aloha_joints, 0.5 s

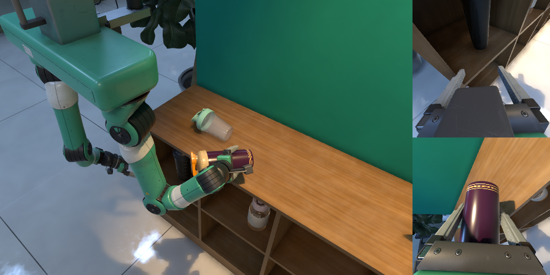R joints 67 3 139 -113 110 31, 286 -336 795, 82 27 -50, -36 -44 -82, 74. L joints 49 -21 68 -114 68 52, 206 124 445, 65 -54 -54, -64 -77 0, 80. Torso joints 59. Base. Camera -308 -756 1552, 54 51 -67, 69 -73 0
[0.860, -0.361, 1.185, -1.996, 1.185, 0.913, 1.00, 1.165, 0.044, 2.425, -1.981, 1.925, 0.542, 0.92, 0.059, 0.000, 0.000, 0.000]

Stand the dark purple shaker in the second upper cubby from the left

[0.859, -0.361, 1.183, -1.993, 1.184, 0.912, 1.00, 1.650, -0.322, 2.243, -2.069, 1.926, 0.550, 0.80, 0.059, 0.000, 0.000, 0.000]
